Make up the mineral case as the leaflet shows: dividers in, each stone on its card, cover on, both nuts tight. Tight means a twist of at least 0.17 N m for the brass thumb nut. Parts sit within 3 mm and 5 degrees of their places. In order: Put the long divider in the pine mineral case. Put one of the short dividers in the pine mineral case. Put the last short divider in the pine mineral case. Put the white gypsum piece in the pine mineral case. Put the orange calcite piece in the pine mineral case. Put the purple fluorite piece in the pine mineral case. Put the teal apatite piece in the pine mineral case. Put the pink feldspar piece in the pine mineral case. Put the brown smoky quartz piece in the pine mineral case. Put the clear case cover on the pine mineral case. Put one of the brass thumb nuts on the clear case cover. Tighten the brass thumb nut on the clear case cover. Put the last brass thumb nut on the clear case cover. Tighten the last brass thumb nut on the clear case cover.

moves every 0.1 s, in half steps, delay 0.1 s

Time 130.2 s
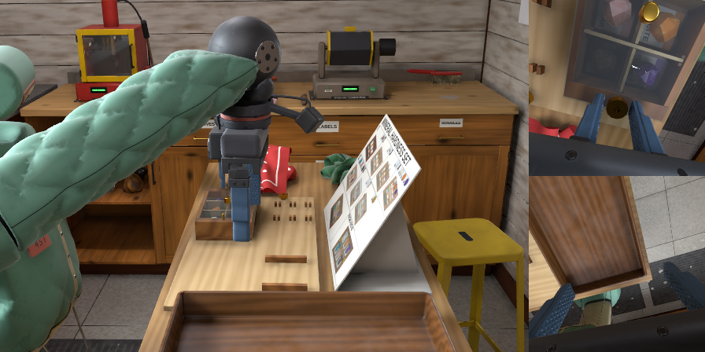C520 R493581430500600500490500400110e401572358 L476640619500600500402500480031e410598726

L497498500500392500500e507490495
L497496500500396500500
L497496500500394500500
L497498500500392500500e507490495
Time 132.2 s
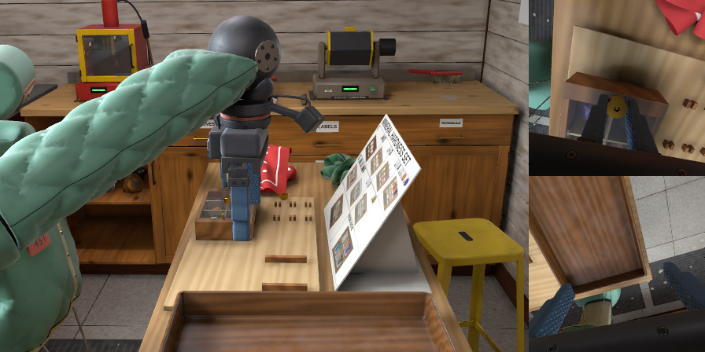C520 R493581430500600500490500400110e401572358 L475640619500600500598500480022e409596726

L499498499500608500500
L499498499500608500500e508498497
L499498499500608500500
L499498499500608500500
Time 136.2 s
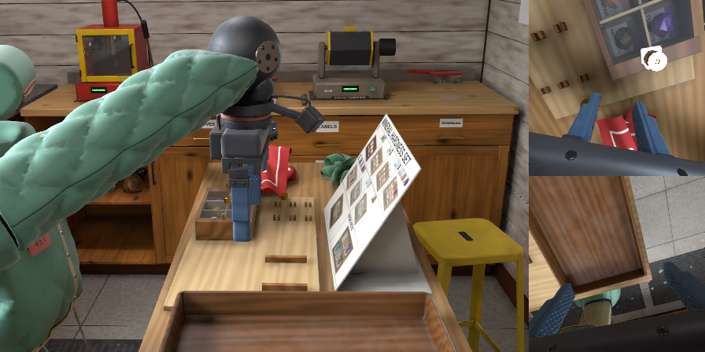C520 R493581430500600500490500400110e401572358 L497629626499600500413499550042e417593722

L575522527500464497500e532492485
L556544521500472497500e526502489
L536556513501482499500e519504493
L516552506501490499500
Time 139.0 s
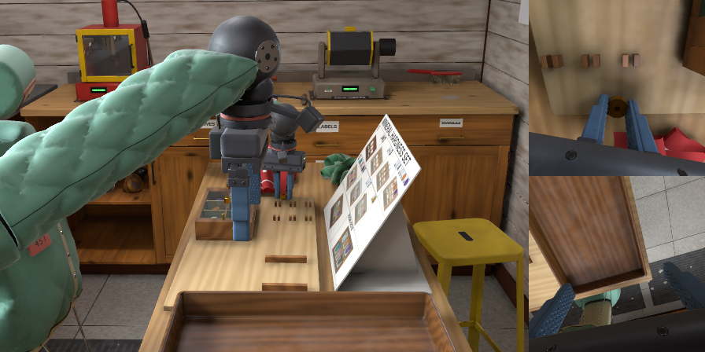C520 R493581430500600500490500400110e400572357 L510653631500600500404500529022e421597721

L499434499e509478492
L496418496500496500500e509468490
L488414481500478500500e515466486
L478426464500456500500e520466483
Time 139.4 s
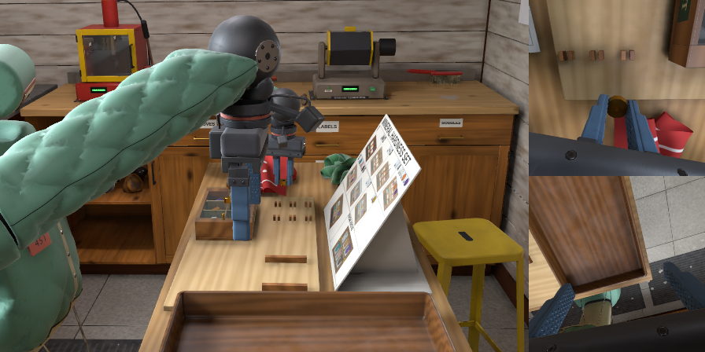C520 R493581430500600500490500400110e400572357 L510638630500600500403500526022e421592720

L469454448500440500500e524468482
L459478434500432500500e526466480
L458494433499428501500
L460496437499424501500
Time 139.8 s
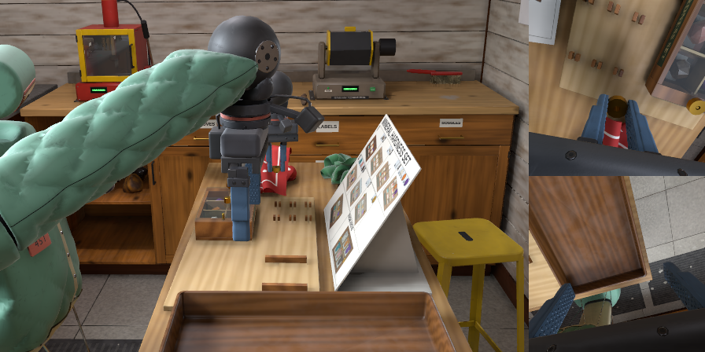C520 R493581430500600500490500400110e401572358 L503630619501600500402501481022e425585717

L461498439500420500500e530468476
L461498439500420500500e530466476
L463496440499422501500e531468474
L464496441497420500500e528464471
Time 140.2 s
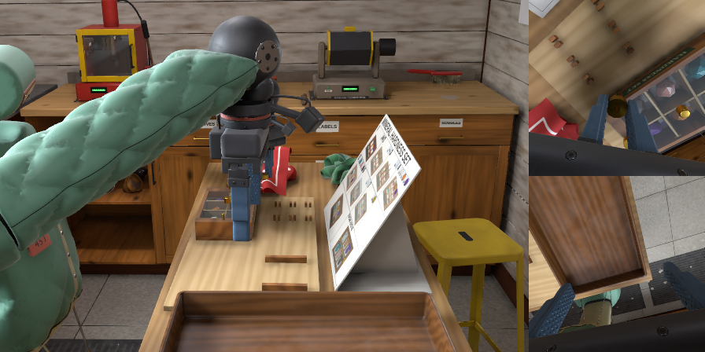C520 R493581430500600500490500400110e400572357 L495630605500600501430501429022e430578712

L463498443499420499500e528460469
L461498441500420500500e531458466
L463496440499422501500e533458463
L461496439499422501500e533454460
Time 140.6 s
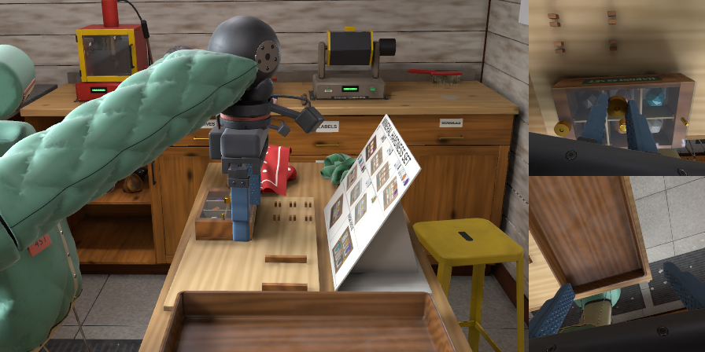C520 R493581430500600500490500400110e400572358 L487630592500600501483501401022e435569706

L461498436499426499500e533450454
L458498433499430499500e535448448
L458500433499440501500e535448446
L458506436499448501500
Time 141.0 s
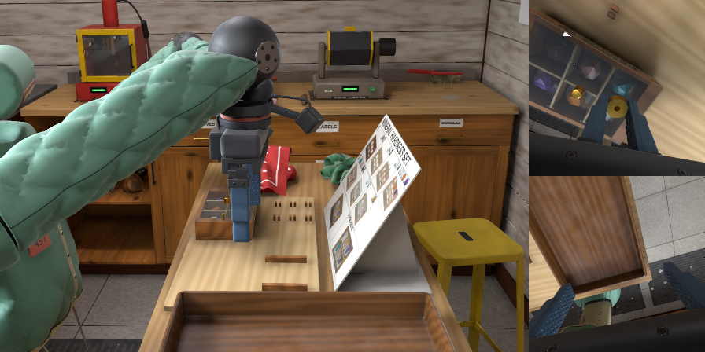C520 R493581430500600500490500400110e400572357 L479630578500600500536500407022e441557695

L470516455500466500500
L485524478499484499500
L494518495
hold
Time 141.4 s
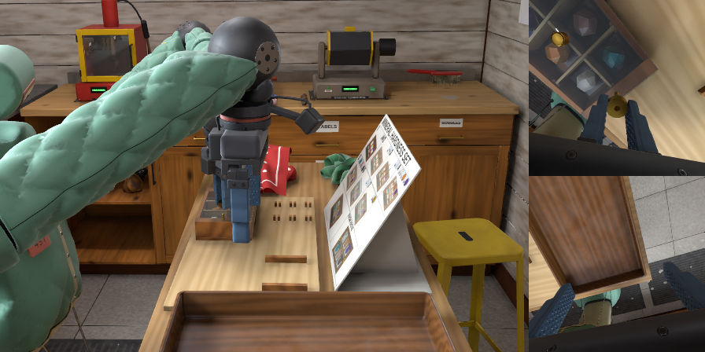C520 R493581430500600500490500400110e401572358 L473635569500600500555500417022e445554690

L497498503
hold
hold
hold
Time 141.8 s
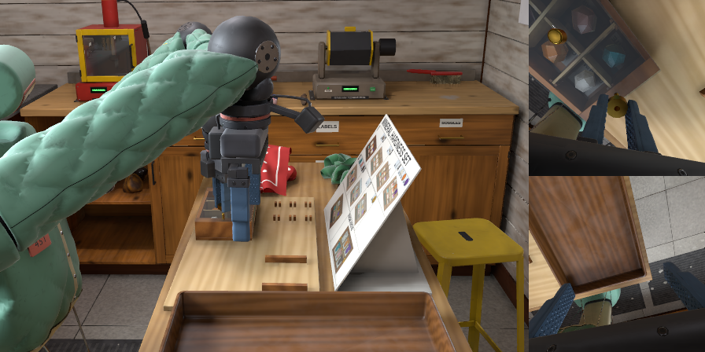C520 R493581430500600500490500400110e400572357 L473635569500600500555500417022e446554690

L499498504
hold
L499498504
hold
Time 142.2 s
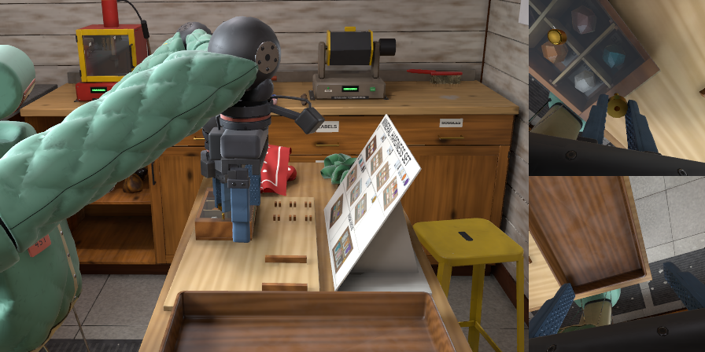C520 R493581430500600500490500400110e400572358 L473635569500600500555500417022e445554690

hold
L497500500500490500500
L496502499500480500500
L494504500500468500500
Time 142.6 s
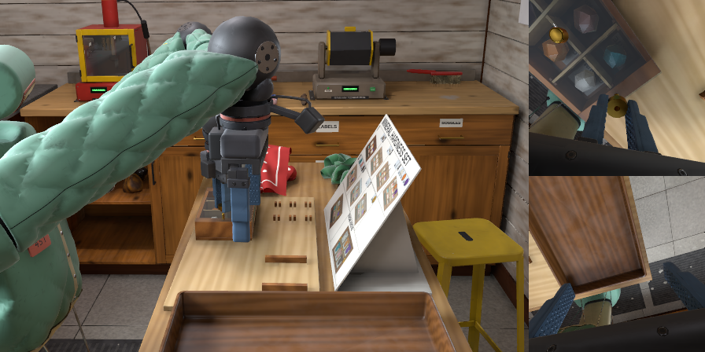C520 R493581430500600500490500400110e400572357 L473635569500600500561500421022e446553689

L496504502500460500500e501486490
L499504501500448500500
L499504501500440500500
L499506501499440499500e501484487
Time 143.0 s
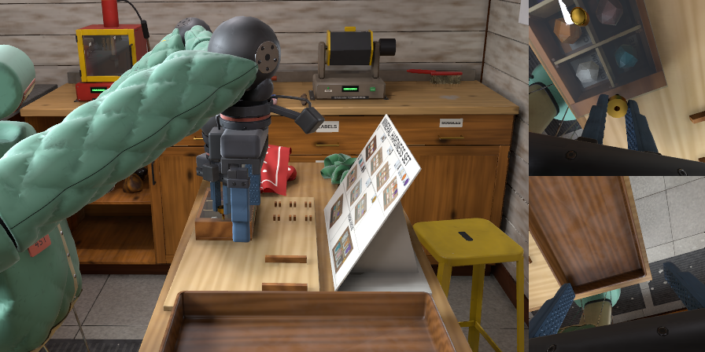C520 R493581430500600500490500400110e400572358 L473637569500600501586500450022e445550688

L499506501499448499500
L499510501500468500500
L499508501500490500500
hold
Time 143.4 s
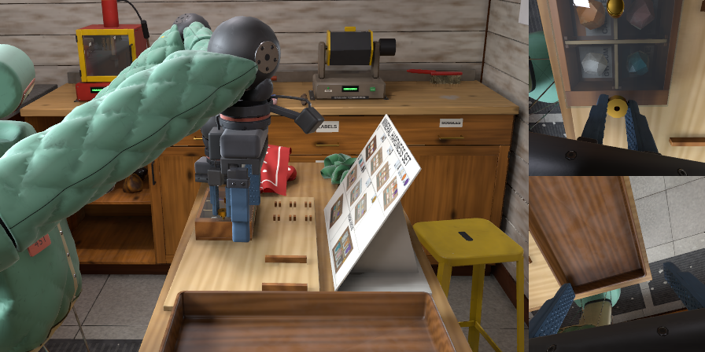C520 R493581430500600500490500400110e400572357 L473639569500600501596500473022e444548686

hold
hold
L499498501500546500500
L497500503500594500500e519536509
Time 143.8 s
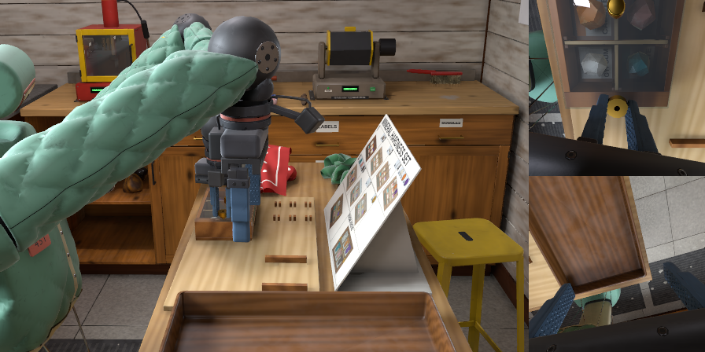C520 R493581430500600500490500400110e400572357 L473639569500600501592500460022e445549687

L499500501499612501500
L499500501499614501500e522538509
L499500501500612500500
L499500501500612500500e520536507
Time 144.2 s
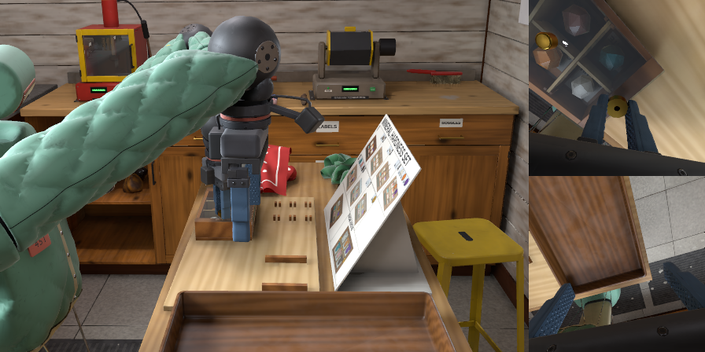C520 R493581430500600500490500400110e400571357 L473639569500600500530500405022e448557690

L499500501500610500500
L499500501500612500500e519534506
L499500501500612500500
L499500501500614500500e517532505
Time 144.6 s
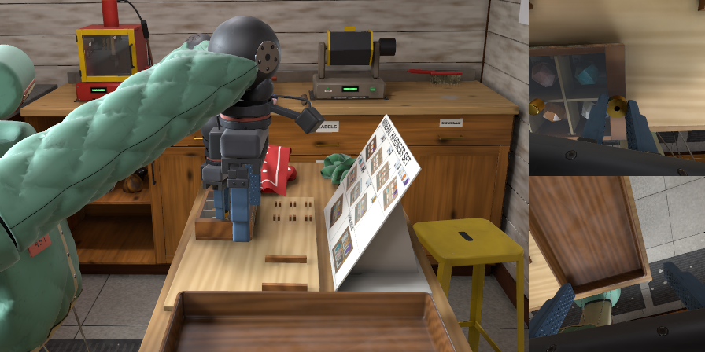C520 R493581430500600500490500400110e400571357 L473639569500600500449501414022e451564692

L499500501500612500500
L499500501500612500500e514530502
L499500501500614500500
L499500501500614500500e514528502
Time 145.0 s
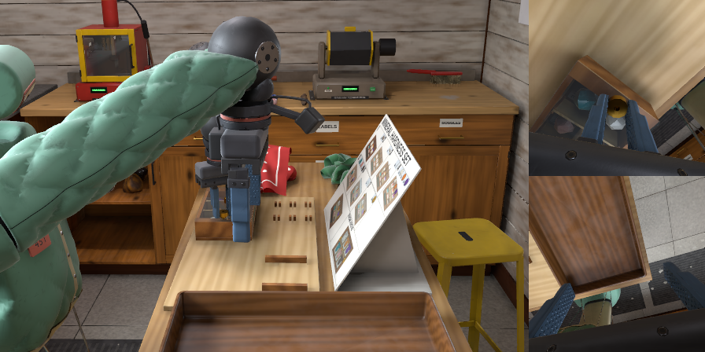C520 R493581430500600500490500400110e400572358 L473639570500600500402501481022e453570693

L499500501500612500500
L497500500500614500500e516528501
L497500500500610500500
L497500500500612500500e514526499
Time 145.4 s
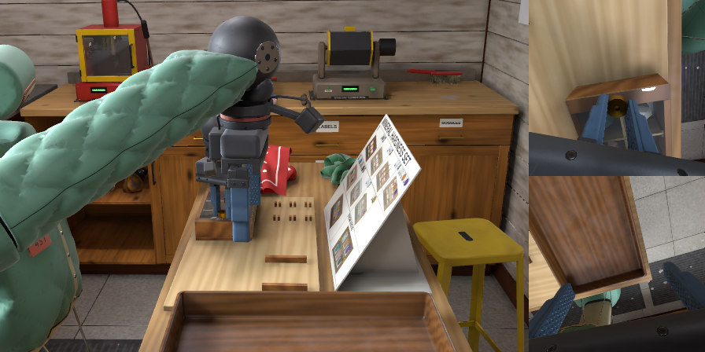C520 R493581430500600500490500400110e400572357 L474639569500600500420500561022e455575694

L497500500500614500500
L497500500500612500500e513524498
L497500500500612500500
L497500500500612500500e513524498
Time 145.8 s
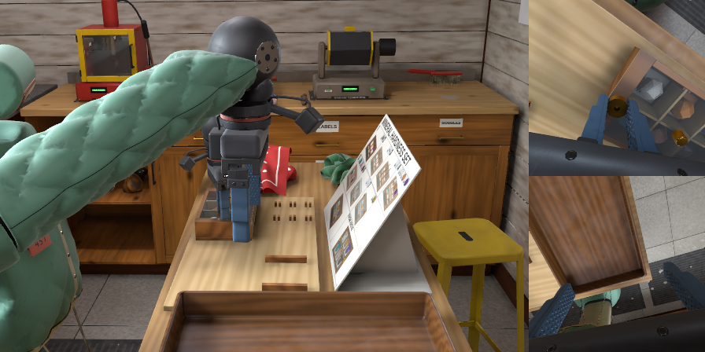C520 R493581430500600500490500400110e400572357 L474639569500600500492500600022e457580694

L496500502500614500500
L496500502500614500500e511526499
L496500502500614500500
L496500502500604500500e511522497
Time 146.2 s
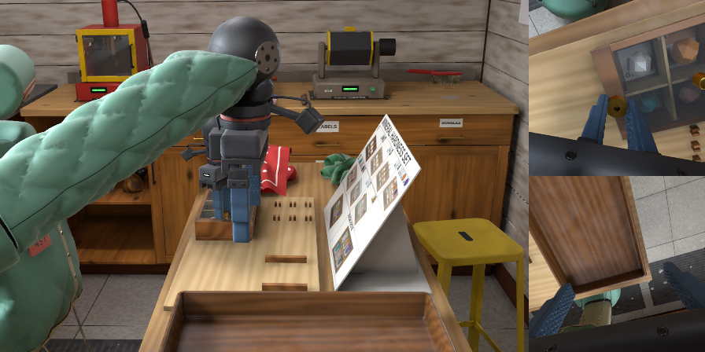C520 R493581430500600500490500400110e400572357 L474639569500600500571500570022e458585694

L497500503500562500500
L497500503500524500500
hold
hold
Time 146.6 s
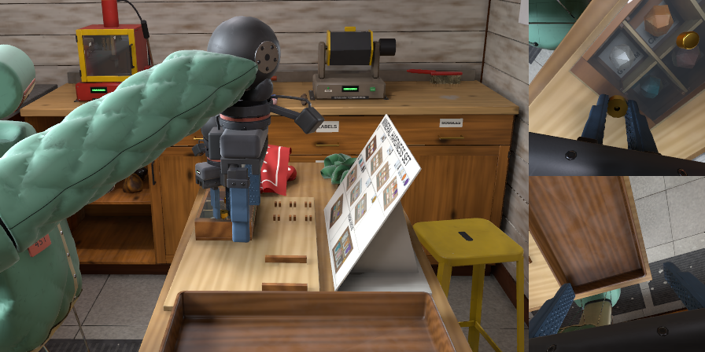C520 R493581430500600500490500400110e400572357 L474639569500600500588500548022e459586694

L497500503500498500510
L497500503500498500509
hold
hold
L499498501501492499500
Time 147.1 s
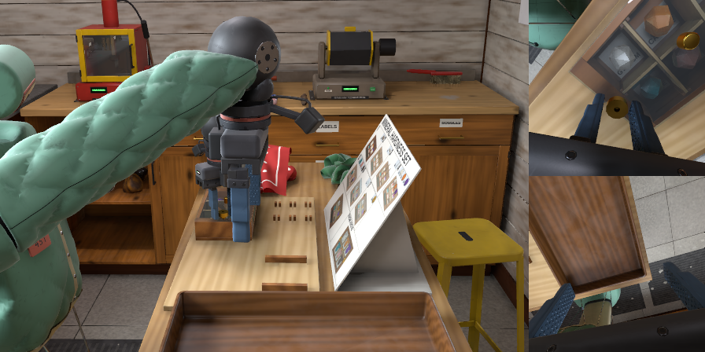C520 R493581430500600500490500400110e400572357 L473640569500600500588500548031e459586694

L499496501501454499500
L499496501500412500500e498484496
L499498501500392500500
L497498500500388500500e499484499
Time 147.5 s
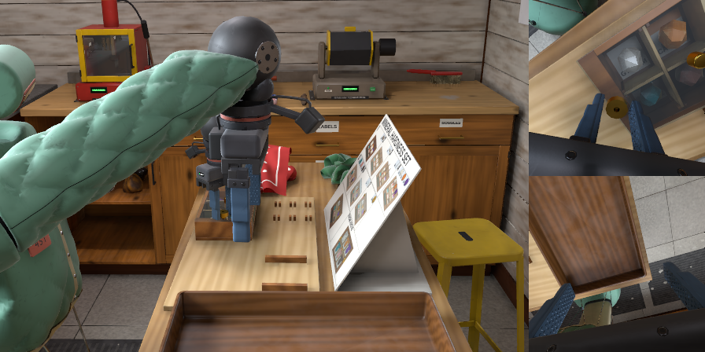C520 R493581430500600500490500400110e400572357 L474639569500600500558500581031e458583694

L497498500500388500500e497478497
L499498501500388500500
L499496501500386500500e497482497
L497498503499388499500
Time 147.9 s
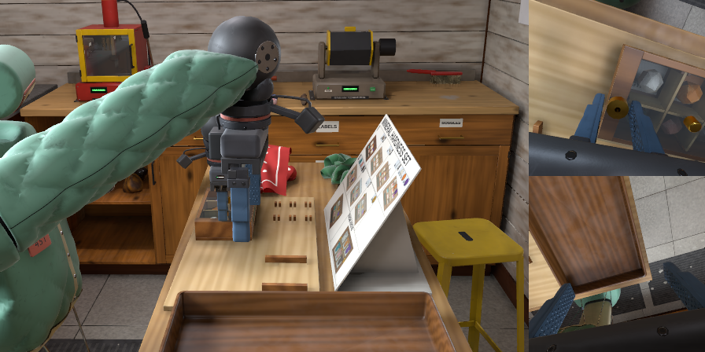C520 R493581430500600500490500400110e400572357 L473640569500600500477500597031e456579694

L497496503499390499500e494480495
L499498501500390500500
L499496501500390500500e497476492
L499498501500388500500
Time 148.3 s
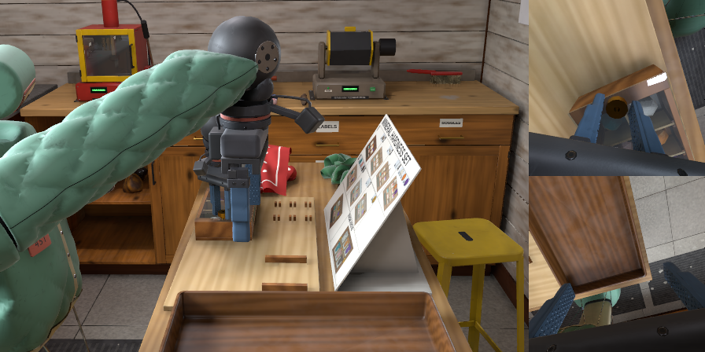C520 R493581430500600500490500400110e400572357 L473640569500600500412500547031e454573693

L497498503500390500500e497482495
L499498501500386500500e497476492
L499496501499388501500
L499496501500388500500e495476493
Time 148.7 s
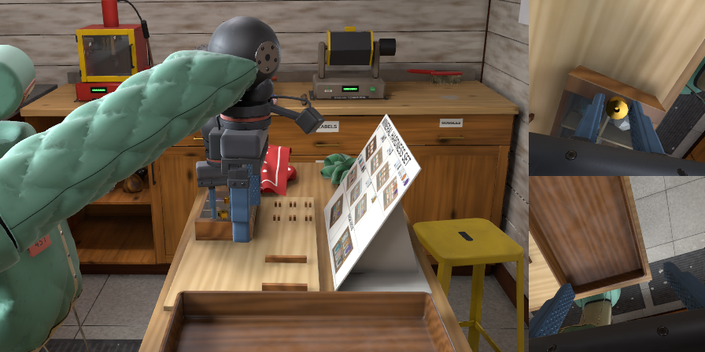C520 R493581430500600500490500400110e400572358 L474639569500600500406500465031e452568693

L497498503500390500500
L497498500500390500500e495474490
L499498501500388500500
L499496501500388500500e494470489
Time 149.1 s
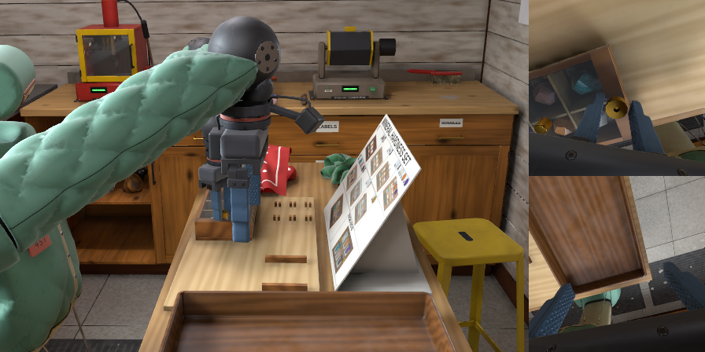C520 R493581430500600500490500400110e400572358 L473639569500600500463500407031e450562691

L497498503499388499500
L497498503499390499500e492470488
L497498503500386500500
L499496501500388500500e493468483
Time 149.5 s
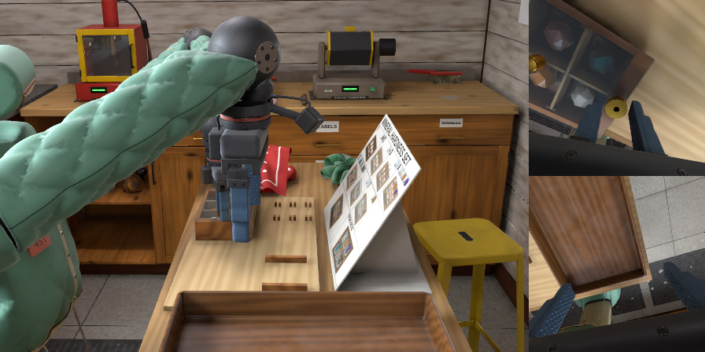C520 R493581430500600500490500400110e400571357 L473639569500600500545500411031e447555689

L499498501500390500500
L499498501500398500486e492468485
L499498501499436499500
hold
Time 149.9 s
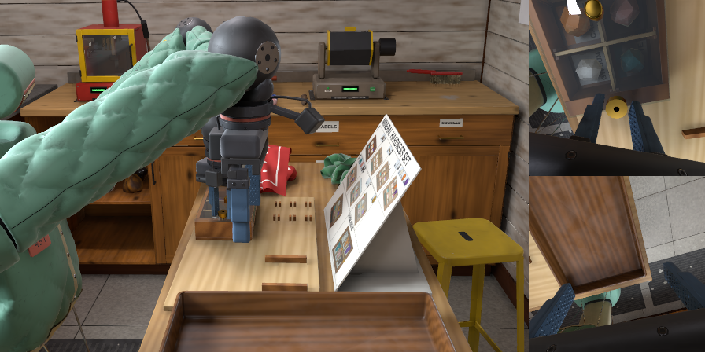C520 R493581430500600500490500400110e400572357 L474639569500600500595500468030e444548687

hold
L497498503500508500500
L497498503500546500493
L497498503500590500504e519532506
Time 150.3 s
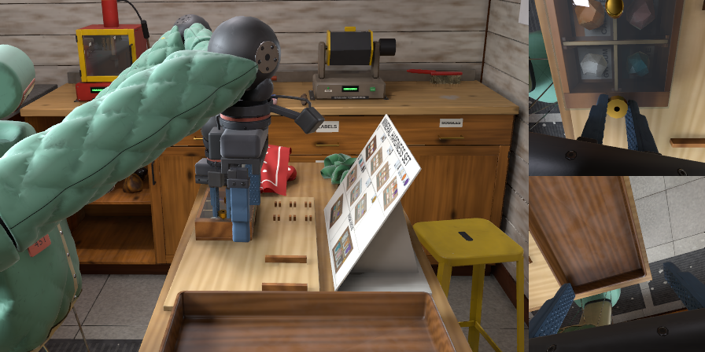C520 R493581430500600500490500400110e400572357 L473639569500600500594500466022e445550688

L497498503500610500500
L499498501500612500500e522536506
L499498501500612500500
L499498501500612500500e520534504
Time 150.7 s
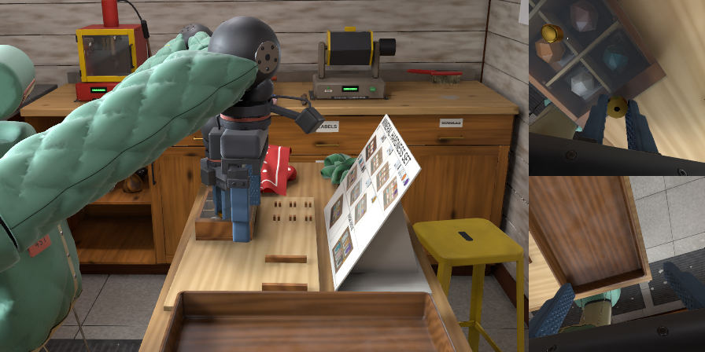C520 R493581430500600500490500400110e400572358 L473639569500600500540500408022e448558690

L499498501500610500500
L499498501500610500500e519532503
L499498501500612500500
L499498501500610500500e517528502
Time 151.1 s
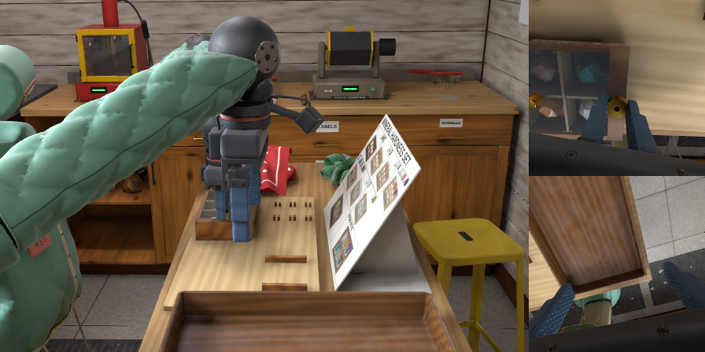C520 R493581430500600500490500400110e400572358 L473639569500600500459500409022e451565692

L499498501500614500500
L499498501499610499500e514530502
L497498500500612500500
L497498500500612500500e516526501
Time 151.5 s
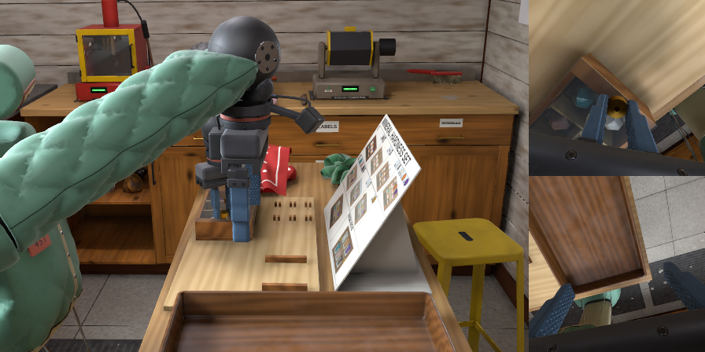C520 R493581430500600500490500400110e400572357 L473639569500600500404500471022e453570693

L497498500499612499500
L497498500499610499500e511524499
L497498500500614500500
L497498500500612500500e514530502
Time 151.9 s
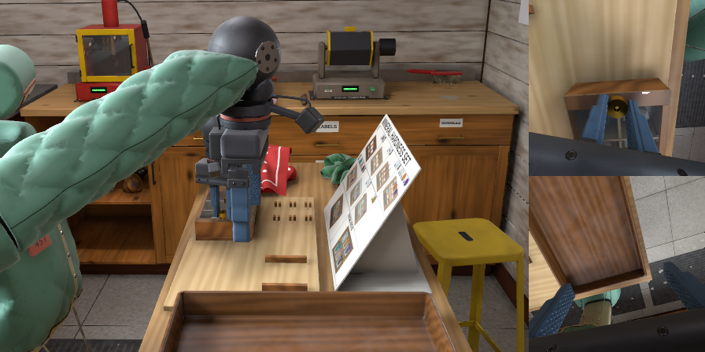C520 R493581430500600500490500400110e400572357 L474639569500600500415500552022e455575693

L497498500500612500500e513526501
L497498500500612500500
L496498502500612500500e511526499
L496498502500614500500
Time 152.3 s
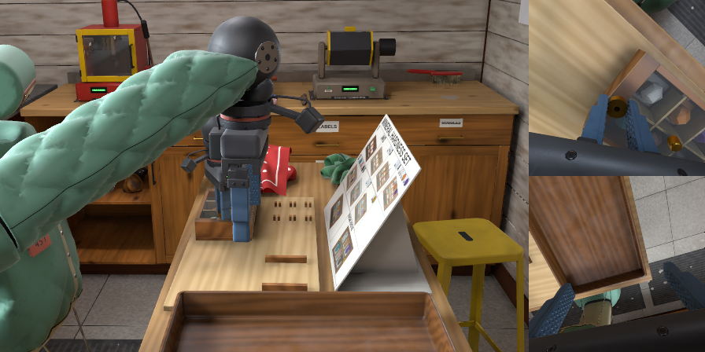C520 R493581430500600500490500400110e400572357 L474639569501600500493500600022e457580694

L496498502500612500500e510524501
L497498503500612500500
L497498503500612500500e510520495
L497498503500604500500
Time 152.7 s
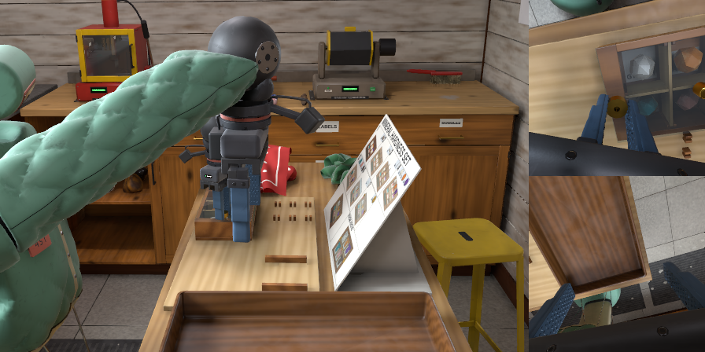C520 R493581430500600500490500400110e400572357 L473640569500600500562500578022e458585694

L497498503500564500500
L497498503500524500500
hold
hold
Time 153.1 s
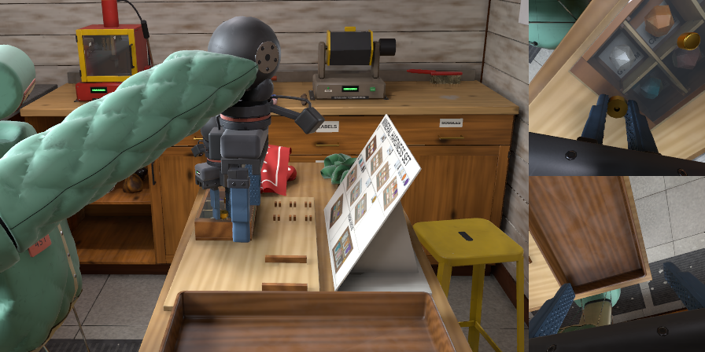C520 R493581430500600500490500400110e400572357 L473640569500600500588500548022e459587694

L497498503500498500510
L497498503501498501509
hold
L497498503500500500500
L499498501499492499500
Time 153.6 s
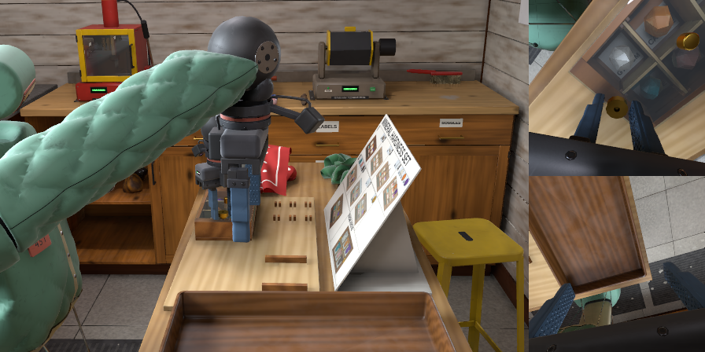C520 R493581430500600500490500400110e400572357 L473640569500600500588500548031e459587694

L499498501500452500500e500492500
L499496501500410500500
L499496501500392500500e497482497
L499498501500390500500
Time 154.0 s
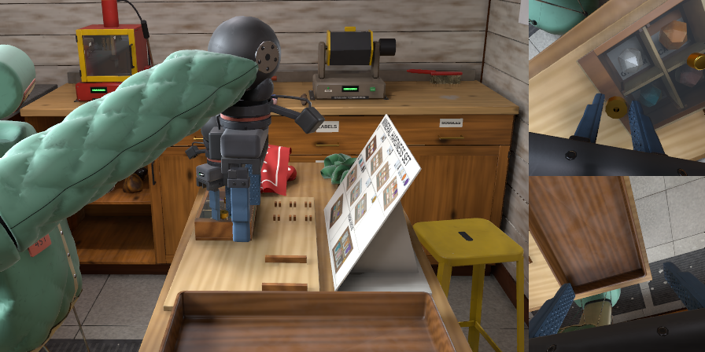C520 R493581430500600500490500400110e400572357 L473639569500600500558500581031e458584694

L499498501500388500500e497480495
L497498500500388500500
L499496501500386500500e497478495
L499498501500386500500
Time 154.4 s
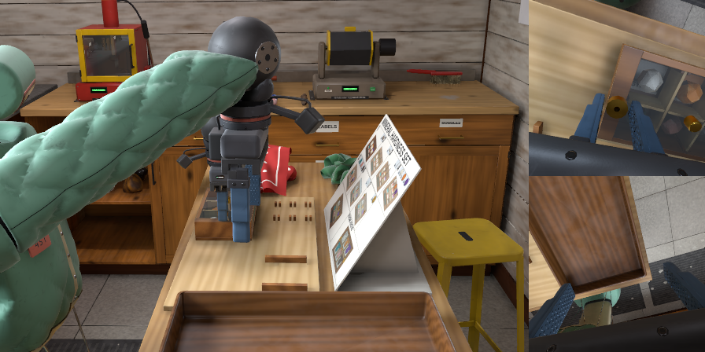C520 R493581430500600500490500400110e400572358 L473640569500600500477500597031e456579694

L497498503500390500500e497480495
L497498503500390500500
L499496501500390500500e497480495
L499498501500390500500
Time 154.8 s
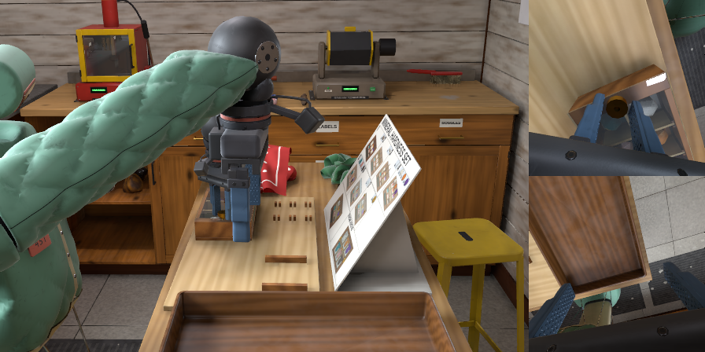C520 R493581430500600500490500400110e400572357 L473640569500600500412500548031e455574693

L499498501500388500500e495476493
L497498500500386500500
L496496502500388500500e495476493
L497496503500390500500
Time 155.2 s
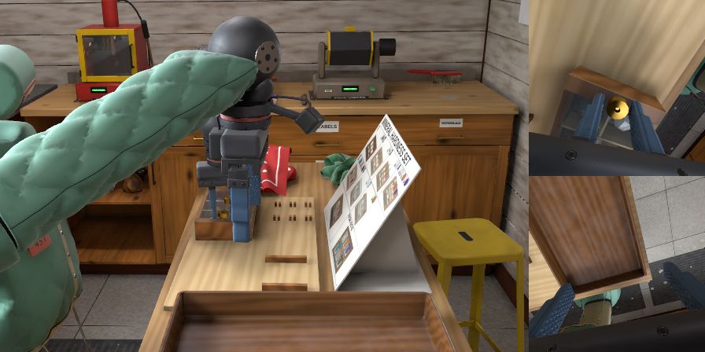C520 R493581430500600500490500400110e400572357 L473640569500600500406500466031e453568692

L499498501500388500500e495476493
L499498501500390500500
L499496501500390500500e494474489
L499498501500386500500
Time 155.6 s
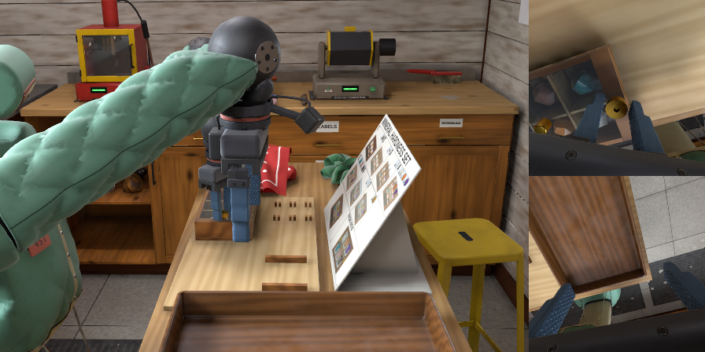C520 R493581430500600500490500400110e400572358 L473639569500600500463500407031e450562691

L499498501500388500500e494472489
L497498503499388499500
L499496501499390499500e492468488
L499498501500388500500
